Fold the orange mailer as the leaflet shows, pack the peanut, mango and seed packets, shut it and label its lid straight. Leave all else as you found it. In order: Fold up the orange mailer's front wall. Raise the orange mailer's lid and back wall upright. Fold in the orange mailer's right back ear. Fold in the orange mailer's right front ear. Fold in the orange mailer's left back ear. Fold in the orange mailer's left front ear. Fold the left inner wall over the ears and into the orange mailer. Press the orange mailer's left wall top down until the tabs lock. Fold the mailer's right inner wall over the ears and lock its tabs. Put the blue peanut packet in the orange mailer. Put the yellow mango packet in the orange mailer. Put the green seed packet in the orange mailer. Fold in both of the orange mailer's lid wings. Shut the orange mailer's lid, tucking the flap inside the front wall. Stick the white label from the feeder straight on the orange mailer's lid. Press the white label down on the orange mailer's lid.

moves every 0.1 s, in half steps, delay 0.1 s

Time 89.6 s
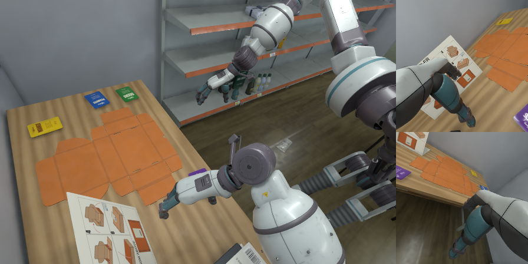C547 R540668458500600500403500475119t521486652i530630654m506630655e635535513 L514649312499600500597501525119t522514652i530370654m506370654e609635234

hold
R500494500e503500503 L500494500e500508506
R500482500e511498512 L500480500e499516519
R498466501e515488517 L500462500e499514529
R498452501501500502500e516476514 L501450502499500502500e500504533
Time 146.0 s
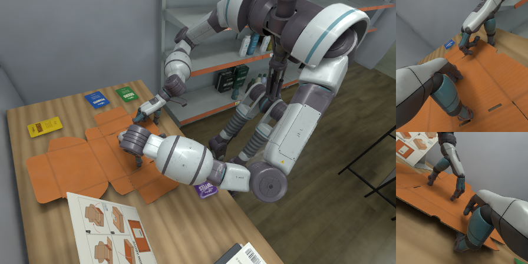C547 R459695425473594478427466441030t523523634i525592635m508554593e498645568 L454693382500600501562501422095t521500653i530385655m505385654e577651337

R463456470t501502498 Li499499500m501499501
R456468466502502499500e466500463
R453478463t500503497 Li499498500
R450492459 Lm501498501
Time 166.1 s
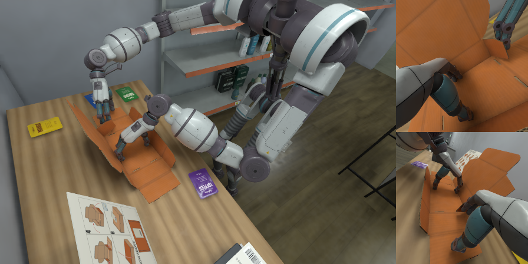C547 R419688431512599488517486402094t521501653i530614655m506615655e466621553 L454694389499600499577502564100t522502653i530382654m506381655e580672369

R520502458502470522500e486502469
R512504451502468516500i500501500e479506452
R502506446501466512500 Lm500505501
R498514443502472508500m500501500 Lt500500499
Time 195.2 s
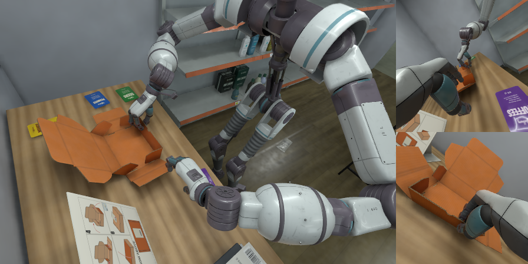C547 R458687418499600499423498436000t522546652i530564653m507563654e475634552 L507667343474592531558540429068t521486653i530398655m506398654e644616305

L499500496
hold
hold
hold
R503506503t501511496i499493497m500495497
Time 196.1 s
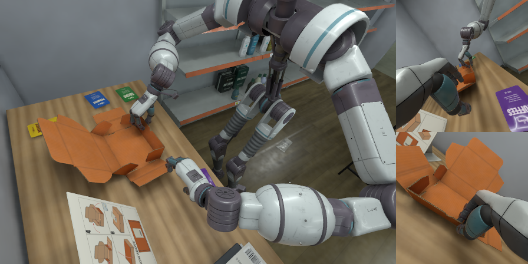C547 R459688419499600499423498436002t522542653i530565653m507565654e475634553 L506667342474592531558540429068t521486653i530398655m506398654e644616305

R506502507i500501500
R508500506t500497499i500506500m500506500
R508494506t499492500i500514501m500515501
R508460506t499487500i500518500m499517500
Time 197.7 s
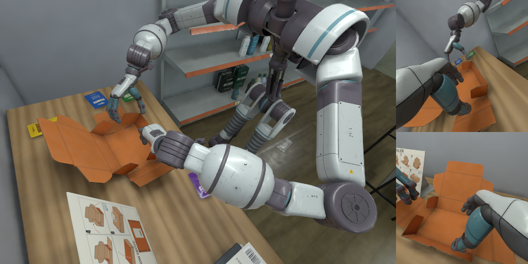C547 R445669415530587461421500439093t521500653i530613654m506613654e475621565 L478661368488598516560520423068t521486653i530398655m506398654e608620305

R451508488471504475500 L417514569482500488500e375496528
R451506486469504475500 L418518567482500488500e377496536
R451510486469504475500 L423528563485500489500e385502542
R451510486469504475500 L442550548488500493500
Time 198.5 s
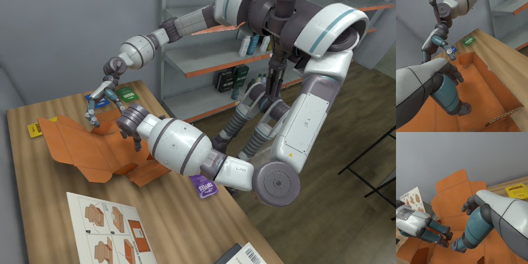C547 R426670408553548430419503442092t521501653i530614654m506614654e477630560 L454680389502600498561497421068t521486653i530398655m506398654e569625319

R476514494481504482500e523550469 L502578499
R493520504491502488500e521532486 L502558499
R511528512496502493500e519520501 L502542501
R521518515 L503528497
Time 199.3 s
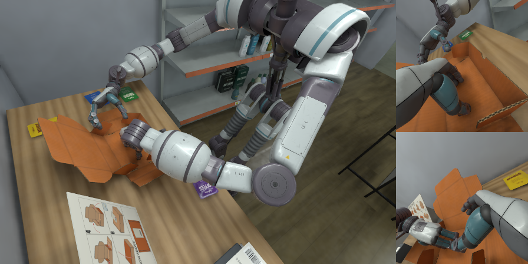C547 R428676412555533423418504443092t521501653i530614654m506614654e486643557 L454693389500600500561500421067t521486653i530399654m506399654e571632323

R525506516496498501500
R521510515497498503500 Li500497501m500498501
R520516511
R517518510498500501500m499500500 Lm500497501
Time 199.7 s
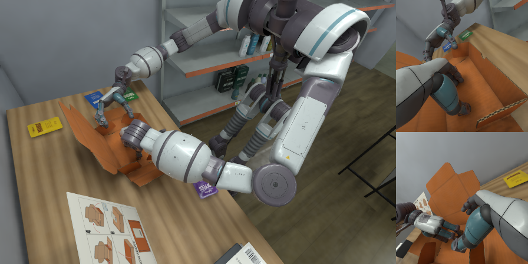C547 R434677415554533423418500443093t521501653i530614654m507614654e492644562 L454693389500600500561501421067t521486653i530399655m506399654e571632323

R515518509498500501500 Li501496500
R508514506m497500500
Lt501501500
hold
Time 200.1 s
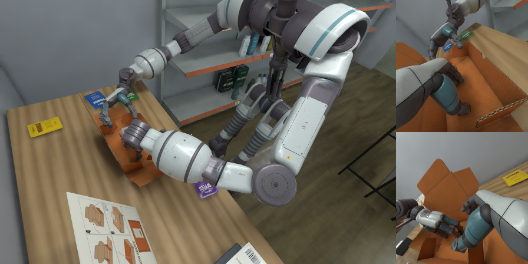C547 R437679417553533422418498443092t521501653i530614654m507614654e496646564 L454693389499600500561500421067t521486653i530399654m506398654e571632323

R497508497m497500500
R497508497501500498500t500503500i500497500m498498500 Li500496500m499497501
R497514497498500501500t500507500i500494500m499495500
R495518497495500503500t500510500i500491500m499492500 Lt501502500i500495500
R495518497495500505500t500511500i500494500m499490500
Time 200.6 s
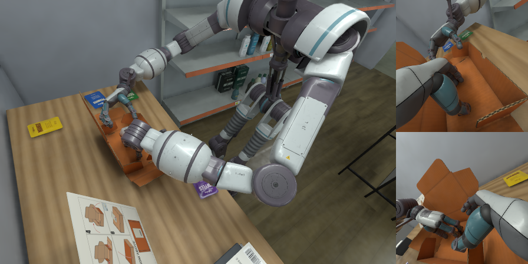C547 R437680417552533421418495443084t521506653i530609654m507610654e499649563 L454693389499600500561500421067t521486653i530398654m506398654e571632323

R494514493495500505500t500505500i500494500m498495500 Li501495501
R496514491495500503500t499504500i500494500m498495500 Lm499496502
R496516491495500503500t498503500i500497500m499499500 Lt501502501
R494514493497500503500t499515499i500491500m499495500
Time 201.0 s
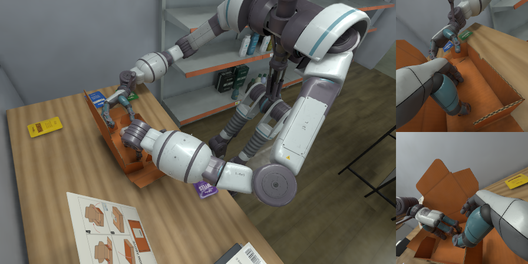C547 R436681416551533420418489444069t523514653i530602654m507603654e501652560 L454693389499600500561501421067t521486653i530398655m506398654e571632323

R494514491495498503500t499523497i500485499m499492499e507516486
R494514491495498503500t499517498i500488499e508516483 Lt501503500i501495500
R496514491495500503500t498503500i500498500m499497500 Lm499496501
R496512491497500503500t498492501i500505500m499501500
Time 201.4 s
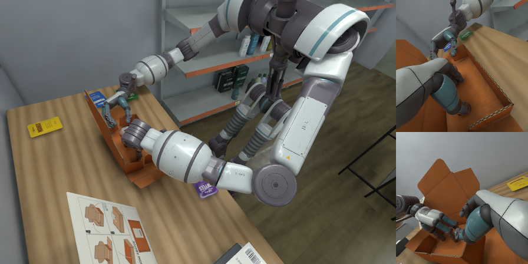C547 R436682415550533420419484443037t524534651i530588654m507596653e503655558 L454693389499600500561500421067t521486654i530398655m506398655e571632323

R496512493498500501500t498489502i500507501m499503501 Lt501503500
Rt497489501i500506501
R495512497t497491501m499502501 Li500495500
Rt497493500i500503500
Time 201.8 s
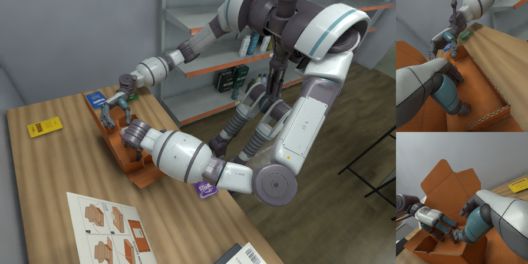C547 R436682415549533419419481444049t525527653i530595655m507597654e504657556 L454693388499600500561500421068t521486653i530398655m506398654e571632323

Rt497494500
Rt497495500i500502500m499501500
Rt497495500 Li501494500
R497512497498500499500 Lt501504500
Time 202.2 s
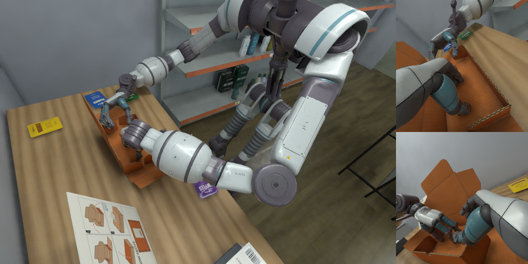C547 R435682415549533419420481444057t524521653i530598655m507599654e503657556 L454693389499600500561500421068t521486653i530398655m506398654e571632323

Ri500501500
hold
Rt497497500 L501524498
L501496498
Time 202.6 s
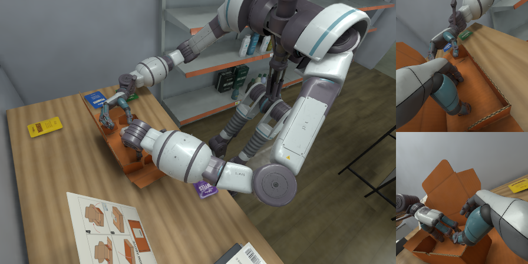C547 R435682415549533419420481444059t524520653i530599655m507599654e503657556 L454693389499600500561500421069t521487653i530397654m506398654e571632323

L502460499i500496501m500496501e492474486
R499510498 L498424501t500499500i500502500e486460479
Rm498500500 L498406501t499497500i499505500m501502499e486456479
L504410499m500503499e493462481
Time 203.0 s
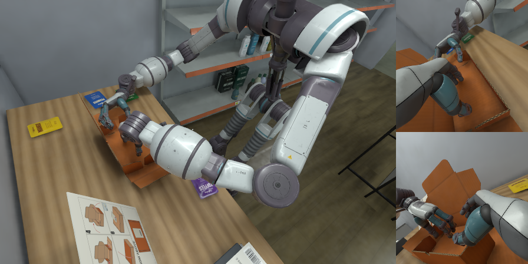C547 R435682414549533419420480444061t524518654i530599655m507600654e504657556 L454680388500600498561498421073t522488653i530395655m506394655e570626319

L508412492502500499500m500503499e503464479
Rm499500500 L530428472509500504500e541476469
L557450450515500509500m500501500e586490459
L578470434518500512500e619500457
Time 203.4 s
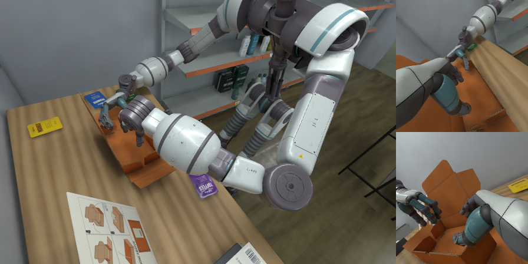C547 R435682415548533419420480444062t524517654i530599655m507600654e504657556 L458665385498600502561503421069t521487653i530397655m506397654e573621315

L586482426520500513500e635504461
L588490424522500515500e638502468
L588492424522500515500
L586494424520500513500
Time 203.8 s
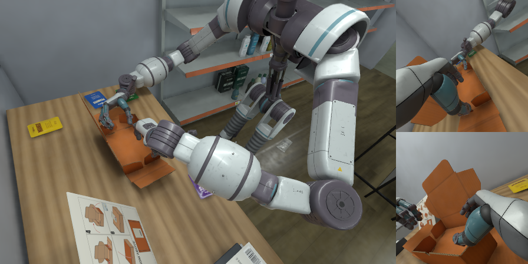C547 R435682414548533419420480444062t523517654i530599655m507600654e504657556 L476660370487598516560520423069t521486653i530397655m506398654e599620306

L583500423520500511500
L578514420517500510500
L572526417512500507500e594488503
L567536416510502506500e580486504
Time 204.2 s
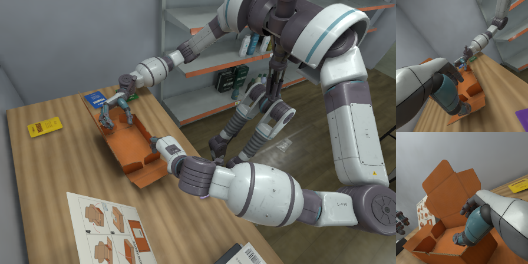C547 R435682414548533419420480444062t523517654i530599655m507600654e504657556 L493660354478594527558535426069t521486653i530397655m506398654e625619304

L564540419507502504500e567490505
L544532445505500503500e543496505
L517514477
hold
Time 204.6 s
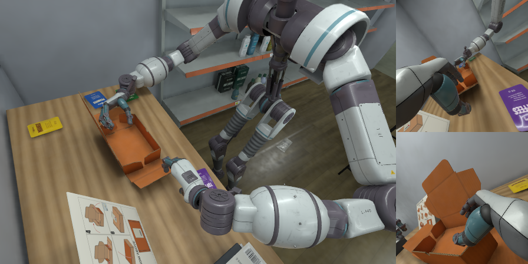C547 R435682414548533419420480444062t523517653i530599655m507600654e504657556 L504666340474591532556541428069t521486653i530397655m506398654e640617305

hold
hold
L499504498
hold
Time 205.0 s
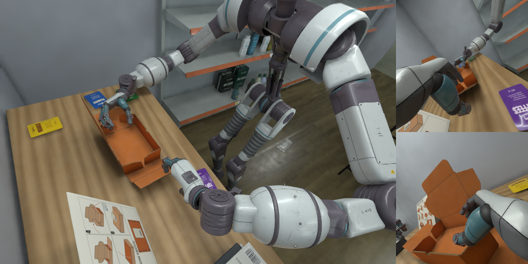C547 R435682414548533419420480444062t523517653i530599655m507600654e504657556 L503666340475591532556540428069t521486653i530397655m506398654e640617305

L501518496
R499510498501500496500 L507554488
R499510498502500493500 L511580487
R499510498502500493500 L503578495
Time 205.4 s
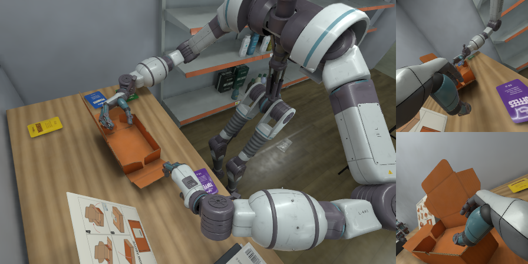C547 R435683414549533419419482444062t523517653i530599655m507600654e503657556 L505676338475591532556540428069t521486653i530397655m506398654e640621307

R499510498502500493500 L490556509e486524510
L481532522e481516505
L475506529e482510501
L475484531e483502498
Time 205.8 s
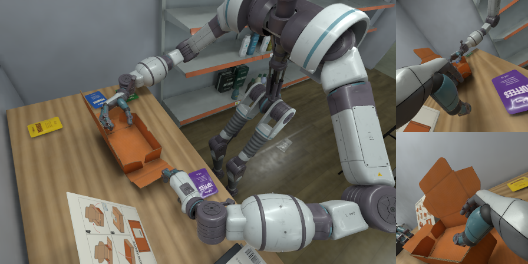C547 R435683414549533419419483444063t522517653i530599655m507601654e503656557 L503683341475591532556541428068t521486653i530397655m506400654e638624308

L474470534e480496495
L469460539m500496501
L466460544497500497500
L464460546m500496501
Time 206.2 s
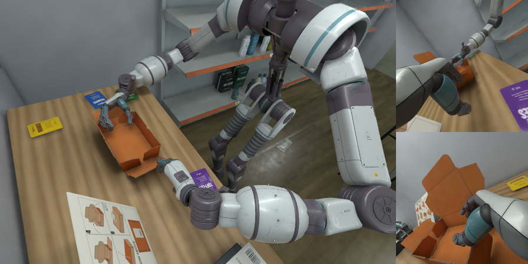C547 R435683414549533420419484444062t523517653i530599655m506600654e502655557 L497676348475591532556541428068t521486653i530397655m506400654e634624308

L461466549497500495500
L461474549494502493500
L459480550492502494500e449494493
L458484552492500494500
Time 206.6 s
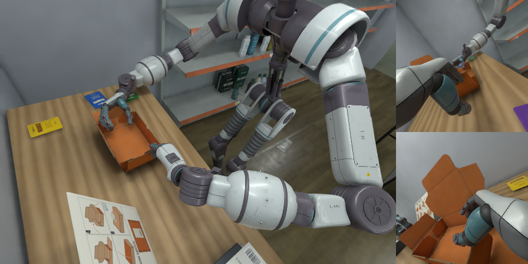C547 R435683414549534420419484444062t523517653i530599655m506600654e502655557 L489668358477593529557537427070t521486653i530397655m506395655e626624307

L460488552492500492500
L458496552490500492500m500502500
L457506550489500490500
L459516550487500491500m500502500
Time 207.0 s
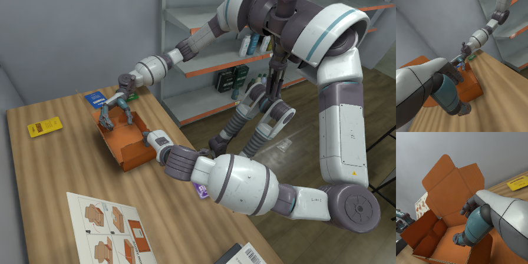C547 R435683414549534420419484443062t523517653i530599655m506600654e502655557 L481667369482595524559530425069t521486653i530397655m506396655e614624306

L462526545487500491500e434502507
L469540539487500489500
L476550529487500489500
L484556519487500491500
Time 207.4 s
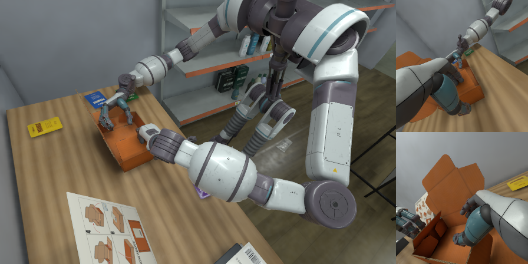C547 R435683414549534420419484444062t523517653i530599655m506600654e502655557 L474673377489598515560519422068t521486653i529398655m506398655e601625308

L492548510488500493500
L499532504
Lm500496501
L497504497m500498500
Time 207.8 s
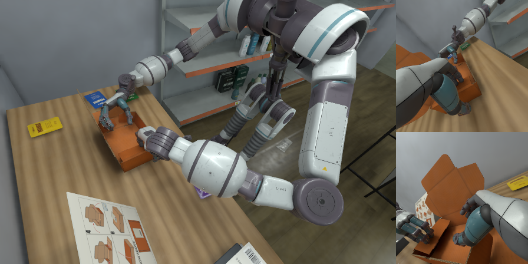C547 R435683414549533420419484444062t523517653i530599655m506600654e502655557 L473681380493599509561512421068t521486653i529398655m506398655e595627311

hold
hold
hold
R501508498t499505500i500496500m500495500 L482506519497500497500t500497500i500502500
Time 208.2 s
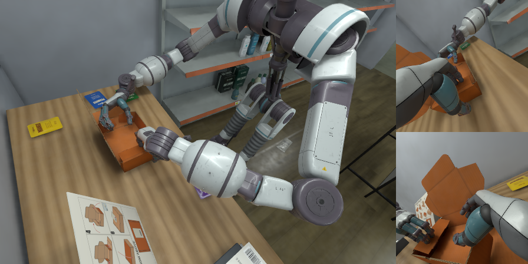C547 R435683414549533420419484444062t523517653i530599655m506600654e502655557 L473680379493599509561511421069t521486653i530397655m506396654e595627311

R503510495t499510499i500492499m500494499 L468508535495502495500t500495500i500505500
R503512495t500516498i500489499m500492499 L475508529492502494500
R503512495t499513498i500492499 L492504508490500492500t500496500i500505500
R505512495t499504499i500498500m499498500 L501504498490500492500t500496500i500505500
